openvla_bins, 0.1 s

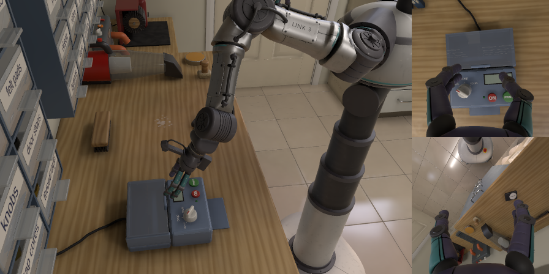R 194 -333 983, -2 76 64, -60 51 -62, 83, tips 0 -50 96, 8 49 97, -8 49 97. L -72 97 781, -53 70 49, 0 -57 82, 50, tips 0 31 96, 8 -30 97, -8 -30 97. Camera 697, 2 -77 -64

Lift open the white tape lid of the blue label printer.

128 128 128 128 128 128 255 128 128 128 128 128 128 128 128 128 124 134 132 128 128 128 155 128 128 128 128 128 128 128 128 128
